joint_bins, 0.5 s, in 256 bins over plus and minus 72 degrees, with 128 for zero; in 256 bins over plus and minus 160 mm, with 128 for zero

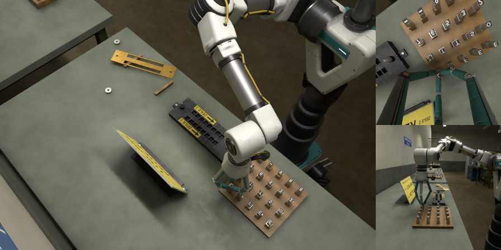R joints 117 5 -110 97 112 -71 44, 536 122 55, 0 0 -100, 77 64 0, 12, tips 0 -11 199, 11 6 199, -11 7 200. Torso joints 305. Base. Camera 878 383 1090, -29 -43 -85, -83 56 0

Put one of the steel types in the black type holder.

138 143 131 139 134 122 124 0 128 128 128 128 128 128 128 128 128 129 128 128 128
